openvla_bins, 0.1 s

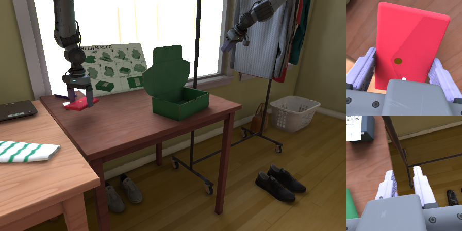R 298 -377 1339, -38 49 78, 82 -21 53, 30. L -412 -57 1062, -2 92 39, 95 14 -29, 84. Base. Camera 429, 1 -92 -39

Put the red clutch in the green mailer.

128 128 128 128 128 128 82 134 115 120 128 130 129 210 128 128 128
